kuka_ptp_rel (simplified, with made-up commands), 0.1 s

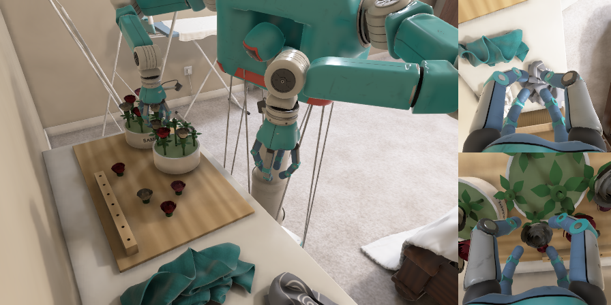R joints 48 70 -75 128 64 -74 50, 309 -291 188, -1 0 -100, 93 36 0, 54, tips 0 -33 123, 34 0 123, 0 34 123, -34 0 123. L joints 67 63 -68 119 -95 86 -96, 390 238 311, -1 0 -100, -97 -25 1, 26, tips 0 20 123, 20 0 123, 0 -20 123, -20 0 123. Torso joints 634. Base. Camera 849 507 723, -62 -53 -58, -67 74 4

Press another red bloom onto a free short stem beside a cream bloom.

R: PTP_REL {A1 1.44, A2 -1.18, A3 0.69, A4 0.87, A5 1.17, A6 -1.89, A7 1.68}
R: GRIP(53.7)
L: GRIP(26.6)
